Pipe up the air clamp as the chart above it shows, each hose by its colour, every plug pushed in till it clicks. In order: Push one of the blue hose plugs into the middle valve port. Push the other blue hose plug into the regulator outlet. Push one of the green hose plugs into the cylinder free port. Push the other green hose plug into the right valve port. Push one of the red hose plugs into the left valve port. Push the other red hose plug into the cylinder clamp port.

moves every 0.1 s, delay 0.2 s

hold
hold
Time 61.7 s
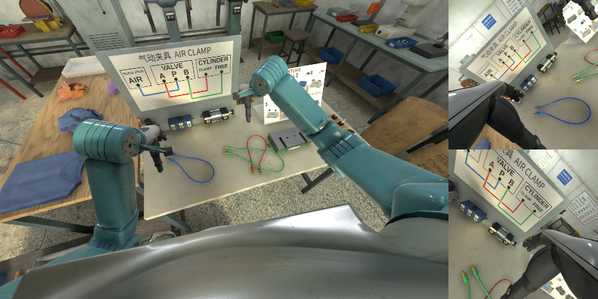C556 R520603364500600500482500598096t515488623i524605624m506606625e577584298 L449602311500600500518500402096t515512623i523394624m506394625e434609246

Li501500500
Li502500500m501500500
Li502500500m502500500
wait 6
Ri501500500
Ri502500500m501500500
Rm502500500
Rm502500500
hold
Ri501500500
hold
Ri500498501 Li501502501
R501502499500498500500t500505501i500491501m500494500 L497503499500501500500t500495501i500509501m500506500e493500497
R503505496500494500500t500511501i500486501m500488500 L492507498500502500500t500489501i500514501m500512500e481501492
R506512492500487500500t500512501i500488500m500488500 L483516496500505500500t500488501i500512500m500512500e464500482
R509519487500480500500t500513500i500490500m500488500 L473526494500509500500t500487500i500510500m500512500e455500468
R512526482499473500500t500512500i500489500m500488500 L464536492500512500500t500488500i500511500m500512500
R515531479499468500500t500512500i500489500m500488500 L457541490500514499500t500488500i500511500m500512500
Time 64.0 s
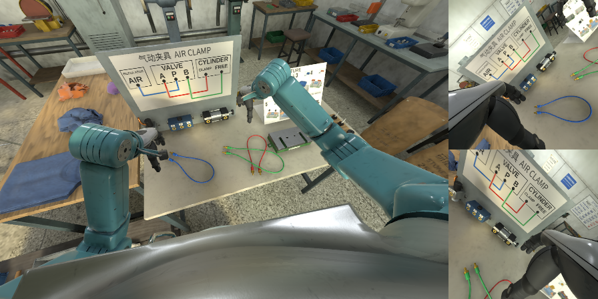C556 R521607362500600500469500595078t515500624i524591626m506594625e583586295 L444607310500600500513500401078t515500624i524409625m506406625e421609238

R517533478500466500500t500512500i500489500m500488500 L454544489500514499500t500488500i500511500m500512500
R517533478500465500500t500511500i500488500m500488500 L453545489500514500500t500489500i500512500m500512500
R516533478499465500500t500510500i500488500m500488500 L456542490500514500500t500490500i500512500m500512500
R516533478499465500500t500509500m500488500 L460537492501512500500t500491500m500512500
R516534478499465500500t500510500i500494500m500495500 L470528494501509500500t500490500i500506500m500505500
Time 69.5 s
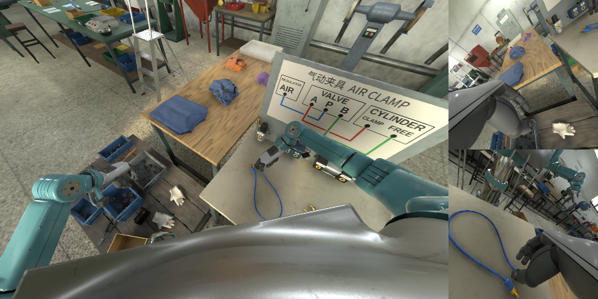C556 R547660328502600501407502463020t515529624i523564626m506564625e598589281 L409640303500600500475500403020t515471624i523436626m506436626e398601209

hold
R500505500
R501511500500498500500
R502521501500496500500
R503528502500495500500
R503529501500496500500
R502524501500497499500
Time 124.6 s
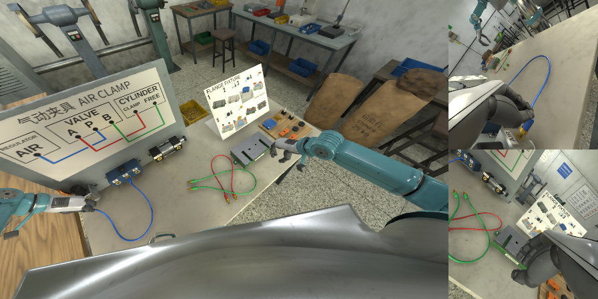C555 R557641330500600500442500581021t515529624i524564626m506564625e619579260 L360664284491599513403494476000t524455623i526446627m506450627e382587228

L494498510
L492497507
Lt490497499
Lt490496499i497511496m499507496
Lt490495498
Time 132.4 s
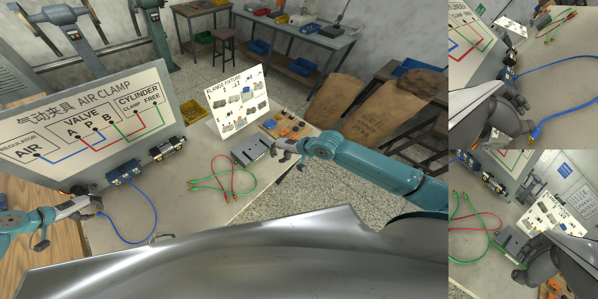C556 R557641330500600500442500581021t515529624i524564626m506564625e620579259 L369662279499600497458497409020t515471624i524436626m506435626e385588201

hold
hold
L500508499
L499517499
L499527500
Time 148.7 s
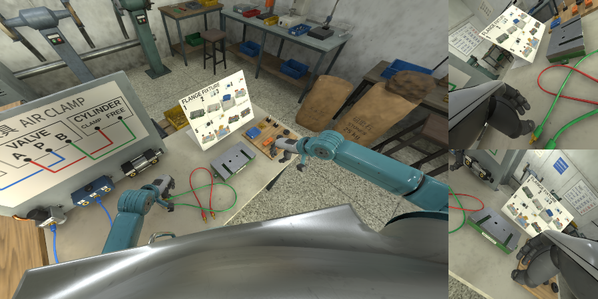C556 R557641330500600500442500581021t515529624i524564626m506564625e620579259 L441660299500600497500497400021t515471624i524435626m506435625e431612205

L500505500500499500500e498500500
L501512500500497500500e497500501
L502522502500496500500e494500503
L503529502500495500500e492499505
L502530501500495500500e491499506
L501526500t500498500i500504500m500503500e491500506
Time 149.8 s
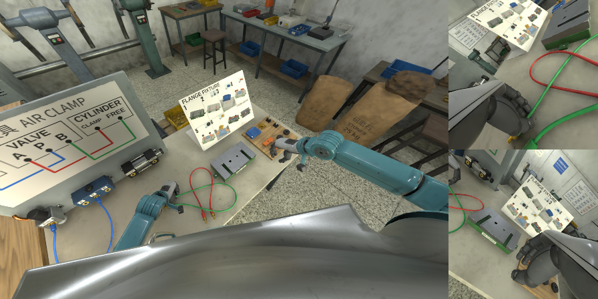C556 R557641330500600500442500581021t515529624i524564626m506564625e620579259 L442677301500600498508498400010t515466624i524442626m506441625e427612209

Lt500496500i500507499m500505500
Lt500495500i500507499m500505500
Lt500494500i499507499m500506500
Lt500496499m500506499
Lt500498499i499503499m500507499
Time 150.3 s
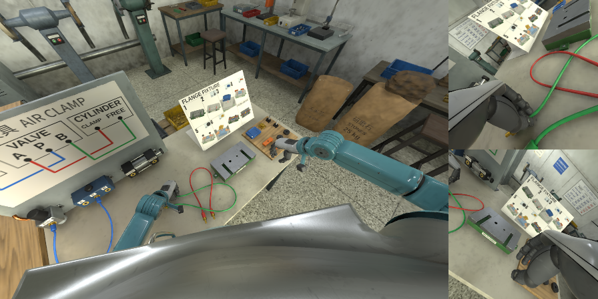C556 R557641330500600500442500581021t515529624i524564626m506564625e620579259 L442677301500600498508498400001t515464626i525449626m507447626e427612209

Lt501490497i498505498m499504498
Lt501484496i498507498m499505497
Lt502480494i497508497m499506496
hold
hold
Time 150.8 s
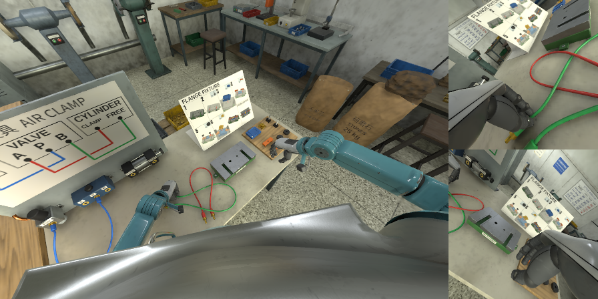C556 R557641330500600500442500581021t515529624i524564626m506564625e620579259 L442677301500600498508498400000t515464626i525449626m507449626e427612209

hold
hold
Li498509497
hold
L500498499
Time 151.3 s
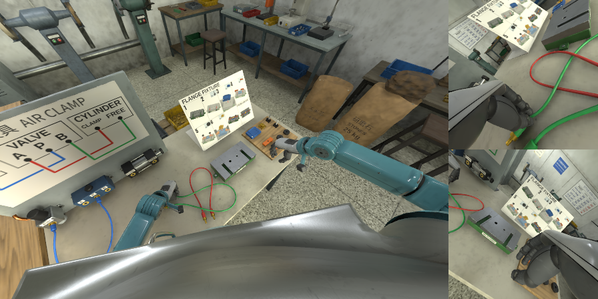C556 R557641330500600500442500581021t515529624i524564626m506564625e620579259 L442677301500600498508498400000t515464625i524449626m507449626e427612209

L500491499t502481494i497508497
L499482500500501500500
L498474502500504500500
L498470504500509501500m499508496
L497469507501514502500
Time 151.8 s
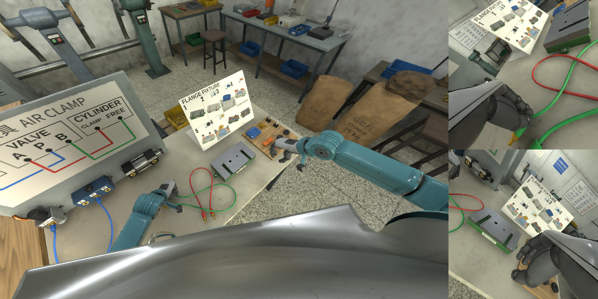C556 R557641330500600500442500581021t515529624i524564626m506564625e620579259 L442671301500600497506497400000t515463626i524450626m507449626e425612208

L495474510501520503500
L494480512501527503500
L493487513501531503500
L492492512502532503500
L492495512502532503500
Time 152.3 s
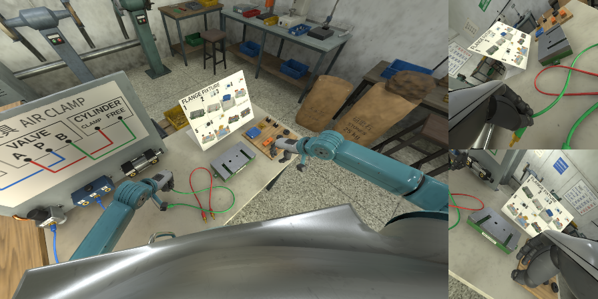C556 R557641330500600500442500581021t515529624i524564626m506564625e620579259 L439659306494600501466498406000t515463626i524450626m507449626e406606216

L493496512503533503500
L493496513503533502500
L492496513503532501500
L490500514503530501500
L487505517503527501500
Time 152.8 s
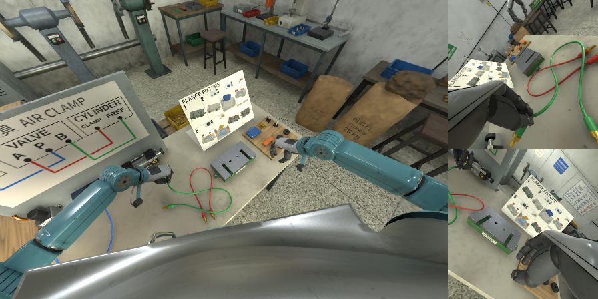C556 R557641330500600500442500581021t515529624i524564626m506564625e620579259 L435656312492599510419499441000t515463626i524450626m507449626e391595231

L486510519503520500500
L486514518502510500500
L488516514
L490513512
L494508508500500500500
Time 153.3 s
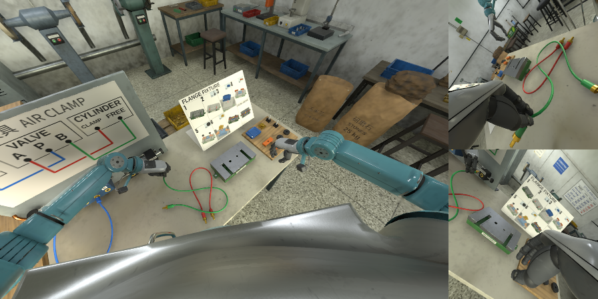C556 R557641330500600500442500581021t515529624i524564626m506564625e620579259 L428662321495599516406500466000t515463626i524450626m507449626e393593242

hold
hold
hold
hold
L499501500
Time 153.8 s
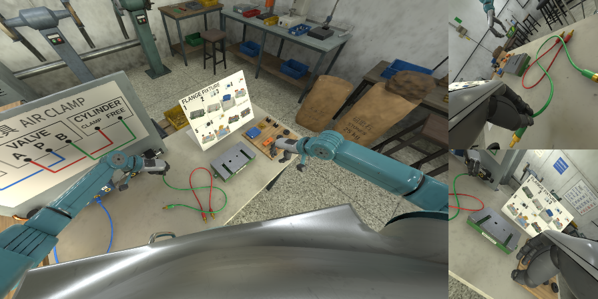C556 R557641330500600500442500581021t515529624i524564626m506564625e620579259 L427664323495599516406500466000t515463626i524450626m507449626e395594244

L497503501
L496504501
L496505501
L496505501
L497503501
hold
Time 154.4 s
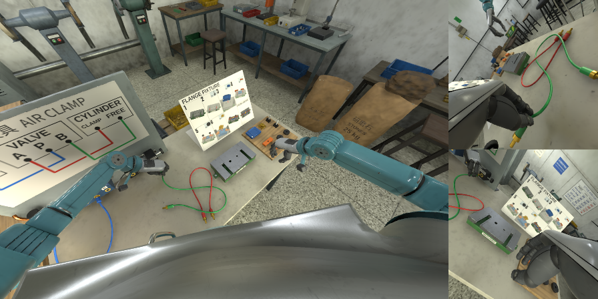C556 R557641330500600500442500581021t515529624i524564626m506564625e620579259 L425666324495599516406500466000t515463626i524450626m507449626e396594245

hold
hold
hold
L497500504
L495499507
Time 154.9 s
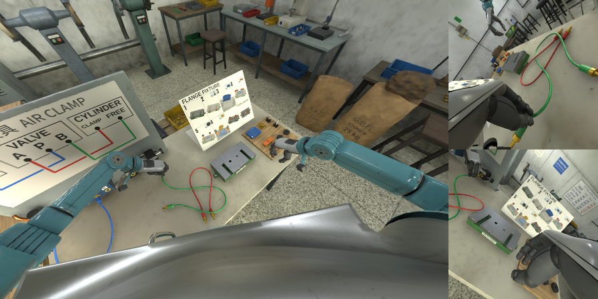C556 R557641330500600500442500581021t515529624i524564626m506564625e620579259 L425666324495599516406500466000t515463626i524450626m507449626e396594245

L494499508
L494500507
L495500506
L495499506
hold
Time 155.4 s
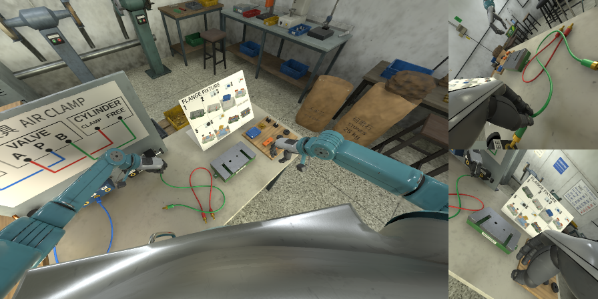C556 R557641330500600500442500581021t515529624i524564626m506564625e620579259 L422666327495599516406501466000t515463626i524450626m507449626e397593249

hold
hold
Lt501481494
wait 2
L497498503
L495496506
L494494509
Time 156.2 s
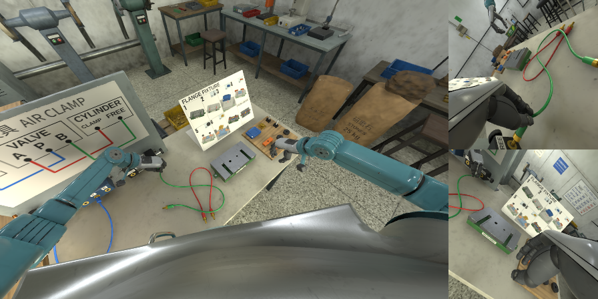C556 R557641330500600500442500581021t515529624i524564626m506564625e620579259 L421666328495599516406500466000t515463626i524450626m507448627e397593250

L493494510
L492495511
L491498510
L490498510m498510495
L490499510
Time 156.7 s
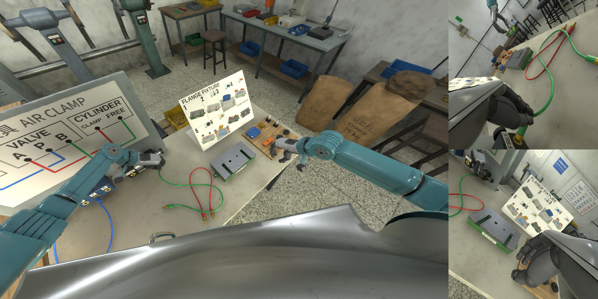C555 R557641330500600500442500581021t515529624i524564626m506564625e620579259 L420664331495599515406501467000t516462626i525450626m508447627e398592253

L490498510
L489498509i496510496
L488497508
L488497508
hold
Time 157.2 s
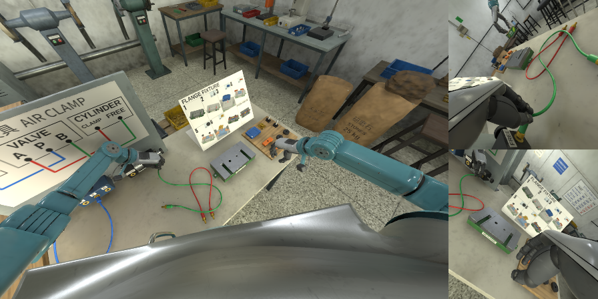C555 R557641330500600500442500581021t515529624i524564626m506564625e619579259 L418664332496599514406501467000t516458625i525447626m507445628e398591255

L493499507
L495500509
L496501510
L496501510
L496501510
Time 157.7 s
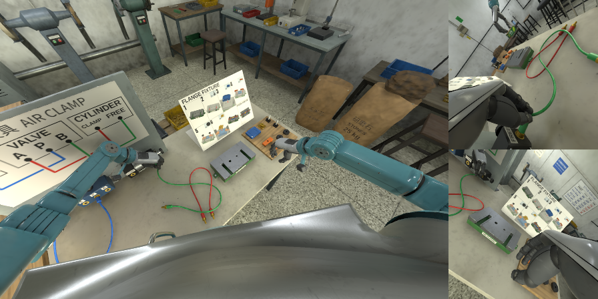C555 R557641330500600500442500581021t515529624i524564626m506564625e619579259 L418664332496599514406501467000t516458625i525447627m507445627e398591255

L494499509
L493498507
L492498507
hold
hold
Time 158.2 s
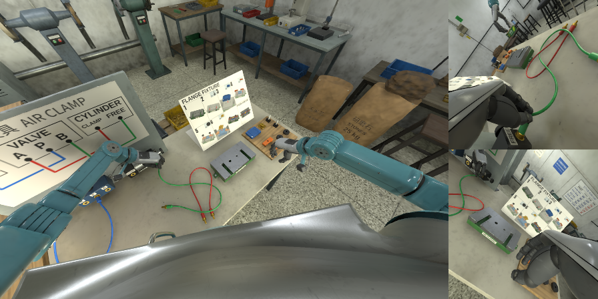C555 R557641330500600500442500581021t515529624i524564626m506564625e620579259 L418664332496599514406501467000t516458625i525446627m507446627e398591255

L496499504
L498499501
L500499499
L502499498
L502499498t500493496i498507497m499506496
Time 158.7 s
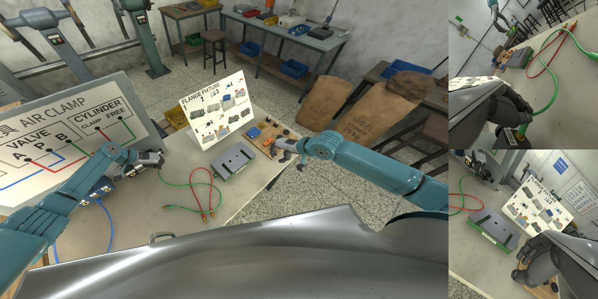C556 R557641330500600500442500581021t515529624i524564626m506564625e620579259 L419664331495599515406500466000t516458625i525446627m507446627e398592253

Lt499504499i499497499m500495498
L501498499t499511500i499490500m500489499
L501497499t499512500i499485500m500489499
L501492499i499491499m500493500
L502487498t500504500i500497499
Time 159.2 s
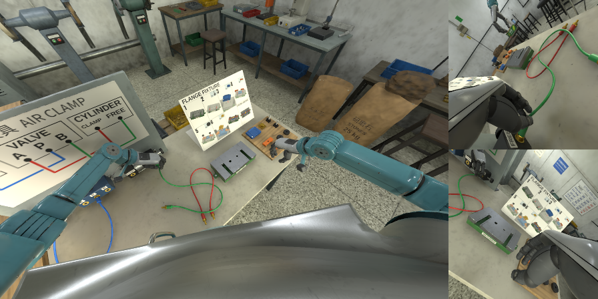C556 R557641330500600500442500581021t515529624i524564626m506564625e620579259 L419663331495599516406500466014t515467624i524438626m506438625e397592251

L505482493498500500500
L511480487496500499500i500501500
L520483482495496498500t500499500
L528488478494491498500
L537494478495482498500
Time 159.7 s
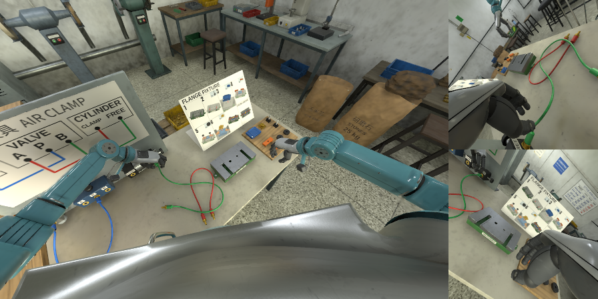C556 R557641330500600500442500581021t515529624i524564626m506564625e620579259 L424654326495599512407500464021t515471624i524435625m506436625e392590246

L543498481496474498500
L542500485497472498500
L536501489498474498500
L524501493499481499500
L514501496499488499500
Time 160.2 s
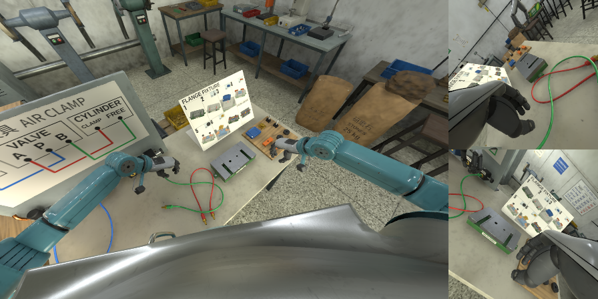C556 R557641330500600500442500581021t515529624i524564626m506564625e620579259 L444653316495600503429499430020t515471624i524435625m506436625e395597236

L506500498
hold
L500500500
L500500500500500500500
hold
B499501500
B495508500
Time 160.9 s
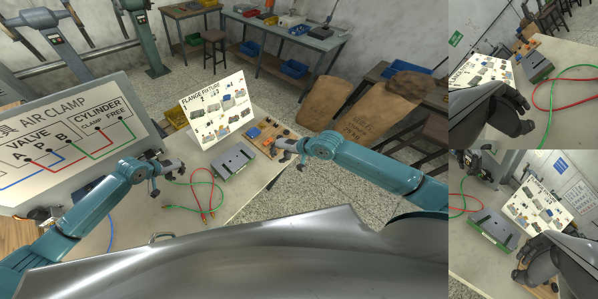C556 R557641330500600500442500581021t515529624i524564626m506564625e620579259 L448653315496600501437499423020t515471624i524435625m506436625e398600235

L500500500 B488521500
B481535501
B476544501
B475546501
B477541501
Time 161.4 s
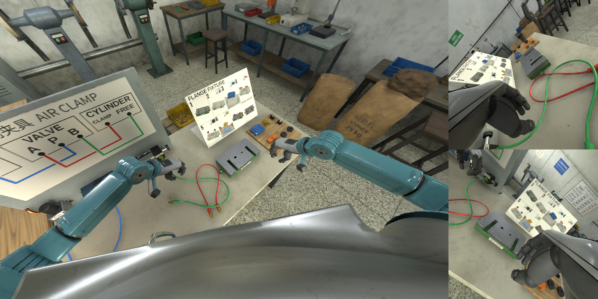C556 R557641330500600500442500581021t515529624i524564626m506564625e620579259 L448653315496600501437498423020t515471624i524435625m506436625e398600235

B483531501
B491517500
hold
hold
hold
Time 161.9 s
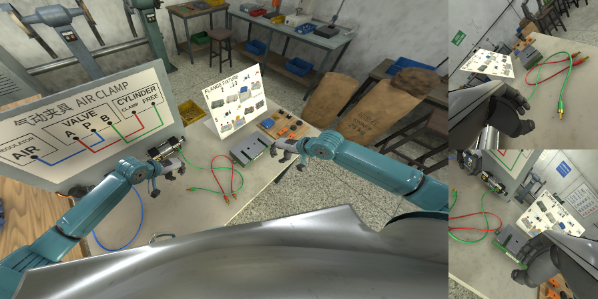C555 R557640330500600500442500581021t515529624i524564626m506564625e621579259 L448653315496600502437499423020t515471624i524435625m506436625e399600235

hold
hold
hold
hold
L504501499500498500500
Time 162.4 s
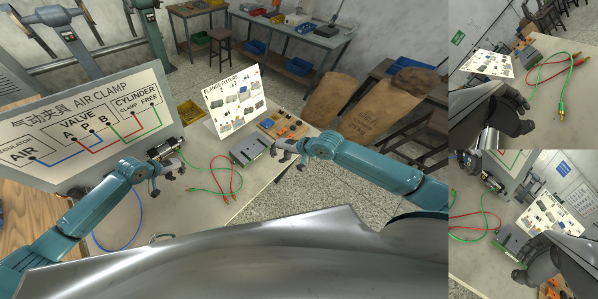C556 R557641330500600500442500581021t515529624i524564626m506564625e620579259 L448653315496600502437499423020t515471624i524435625m506436625e398600235

L507502497500494500500
L514505495499489500500
L522508494499484499500
L529510492499479499500
L533511490499476499500
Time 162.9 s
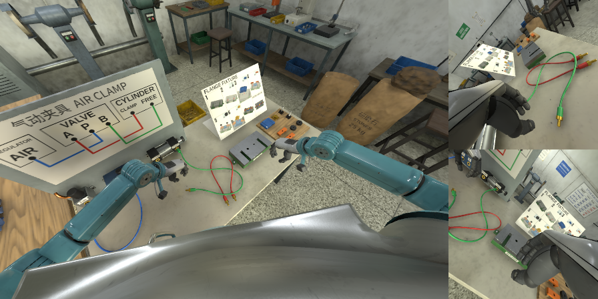C556 R557641330500600500442500581021t515529624i524564626m506564625e620579259 L454655313497600500449498414020t515471624i524435625m506436625e404604232

L531510491499477499500
L525508493499481499500
L517506495500487500500
L511504496500492500500
L505501498500496500500
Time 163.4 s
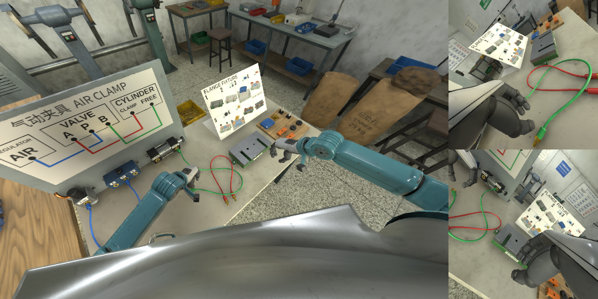C556 R557641330500600500442500581021t515529624i524564626m506564625e620579259 L468660309499600497482497402020t515471624i524435625m506436625e424612225

hold
L500500500
hold
hold
L500505500
L499512500
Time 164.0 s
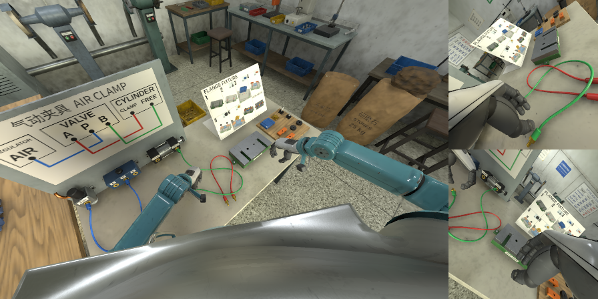C556 R557641330500600500442500581021t515529624i524564626m506564625e620579259 L469660309499600497486497401020t515471624i524435625m506436625e427613224

L499522500500501500500
L498530500
L498530500500501500500
L499526500t500497500i500502500m500503500
L499519500t500495500i500504500m500505500
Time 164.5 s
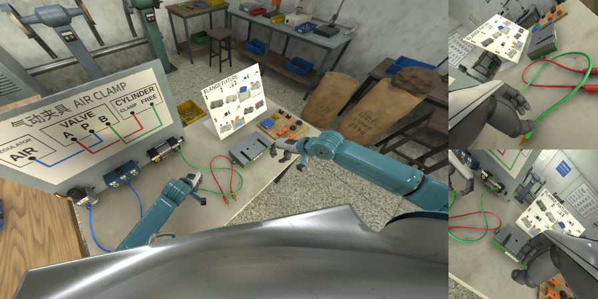C556 R557641330500600500442500581021t515529624i524564626m506564625e620579259 L468672309499600497485497401020t515471624i524435625m506436625e427613224

L500513500t500495500i500505500m500505500
L500507500t500495500i500505500m500505500
Lt500496500i500505500m500505500
Lt500496500i500504500m500505500
Lt500495500i500505500m500505500
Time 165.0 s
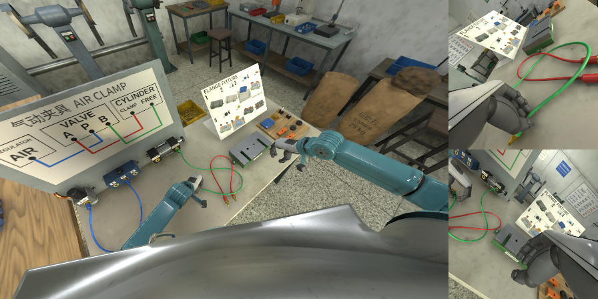C556 R557641330500600500442500581021t515529624i524564626m506564625e620579259 L468677309499600498485498401007t515464624i524442625m506443625e429613225

Lt500495500i500505500m500505500
Lt500494500i500506500m500506500
Lt500493499i500507499m500507499
Lt500496499i499508498m500507499
Lt500490497i499505498m500504497
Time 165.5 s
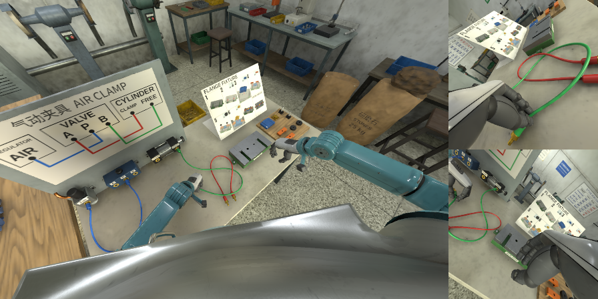C556 R557641330500600500442500581021t515529624i524564626m506564625e620579259 L468677309499600498485498401001t515463626i525447626m507447627e429613225

Lt501484495i498506497m499506496
Lt501479493i497508497m499508495
hold
hold
Lm498509496
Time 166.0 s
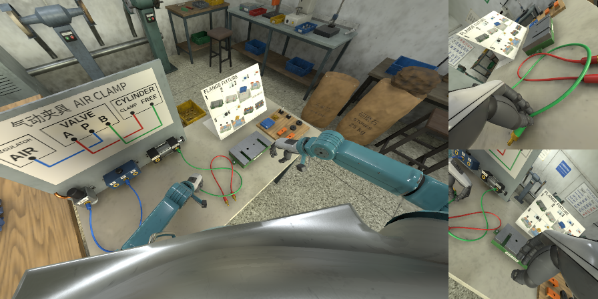C556 R557641330500600500442500581021t515529624i524564626m506564625e620579259 L468677309499600498485498401000t515463626i525448626m507448626e429613225

hold
hold
hold
L499496499
L497487499500501500500
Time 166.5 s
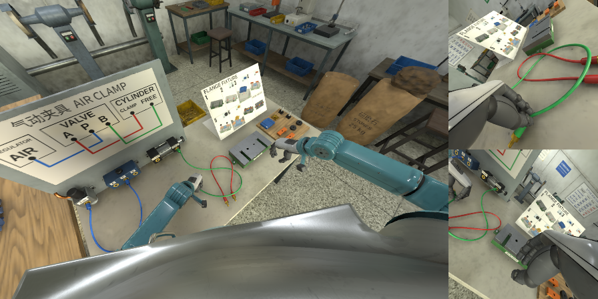C556 R557641330500600500442500581021t515529624i524564626m506564625e620579259 L468677309499600498484498401000t515463626i524448626m506448626e429613225

L492474499500504500500
L484466497500508501500
L472464495501515502500
L460468493501523503500
L453479491502529504500
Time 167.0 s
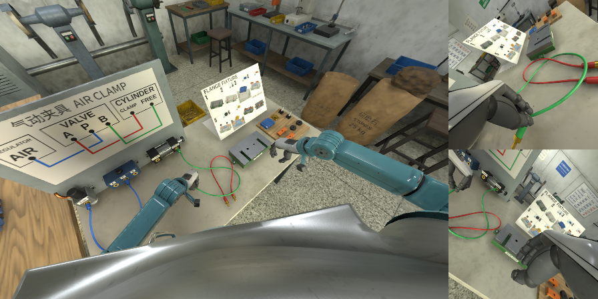C556 R557641330500600500442500581021t515529624i524564626m506564625e620579259 L462664308497600499473498404000t515463626i525448626m506448627e417611224

L449489490503532504500
L448494489503533503500
L447495490503533502500
L446495491503532502500
L446496492504531502500
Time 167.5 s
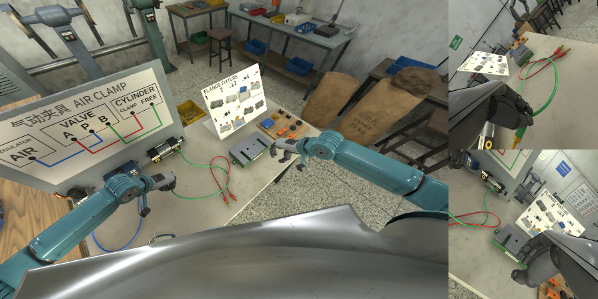C556 R557641330500600500442500581021t515529624i524564626m506564625e620579259 L436657302492599507425499434000t515463626i525448626m506448627e385590226

L450501496504527502500
L455506502503523501500
L466512508502515500500
L477516513
L486516513500502500500
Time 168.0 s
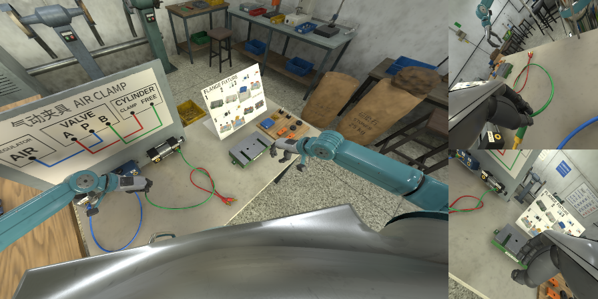C556 R557641330500600500442500581021t515529624i524564626m506564625e620579259 L412659302495599516404500472000t515463626i525448626m506448627e377579228

L490512511
L494507506
L498503503
hold
L500500500
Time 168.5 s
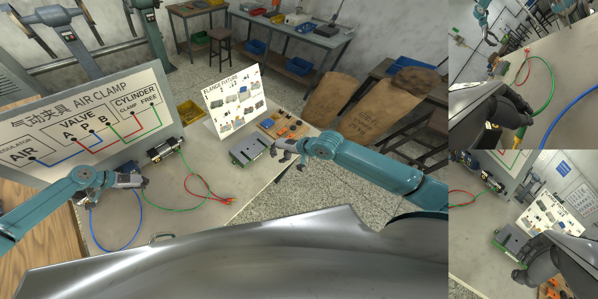C556 R557641330500600500442500581021t515529624i524564626m506564625e620579259 L408664306496599516404500473000t515463626i525448626m506448627e381583233

hold
hold
hold
hold
hold
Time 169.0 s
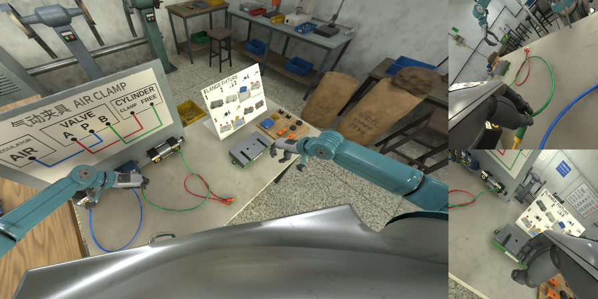C556 R557641330500600500442500581021t515529624i524564626m506564625e620579259 L408664307495599516404500473000t515463626i525448626m506448627e381583233

hold
L497501503
L493502506
L492503509
L492502509
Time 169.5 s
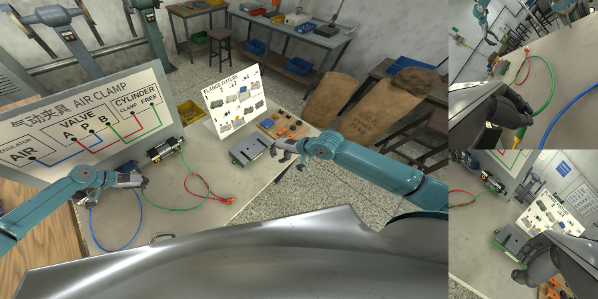C556 R557641330500600500442500581021t515529624i524564626m506564625e620579259 L406664308495599516404500473000t515463626i525448626m506448627e381584234

L493501508
L494500506
hold
hold
hold
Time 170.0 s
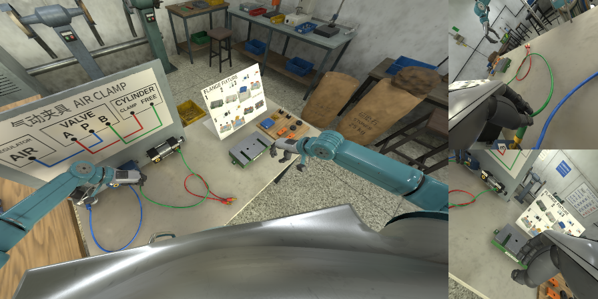C556 R557641330500600500442500581021t515529624i524564626m506564625e620579259 L403665311496599516404500473000t515463626i525448626m506448627e383585238

hold
hold
L497499503
L494498506
L493497508
L492497508
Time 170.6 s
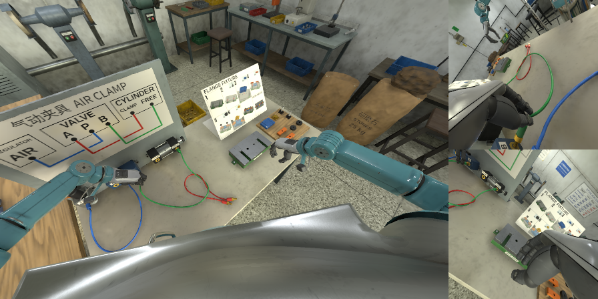C556 R557641330500600500442500581021t515529624i524564626m506564625e620579259 L402665312496599516404500474000t515463626i525448626m506448627e383585239

L491497510
L491498510
L491499510
L490499510
L489498509
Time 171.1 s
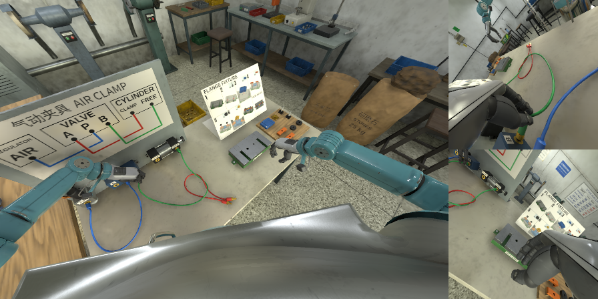C555 R557641330500600500442500581021t515529624i524564626m506564625e619579259 L400664314497599515403501474000t515461626i525447626m507446627e384585242

L489497509
L488497508
hold
hold
L494500507
